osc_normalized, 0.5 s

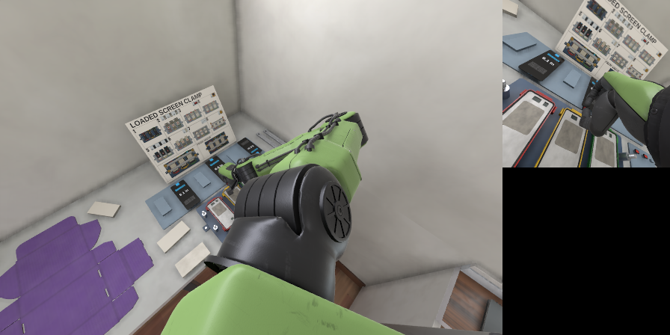R 327 -431 73, 6 -3 -100, 90 -43 7, 0, tips 17 35 106, 19 55 108, 6 44 65, -10 42 58. Base. Head -68 53. Camera 78 -69 744, 23 -56 -79, -93 -37 0

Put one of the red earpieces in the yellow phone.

[0.001, 0.001, -0.274, 0.000, 0.000, 0.000, 1.00, 0.000, 0.000, 0.000, 0.000, 0.000, 0.000, 0.000, 0.000, 0.000, 0.000, 0.000, 0.000, 0.000, 0.000, 0.000, 0.000, 0.000]
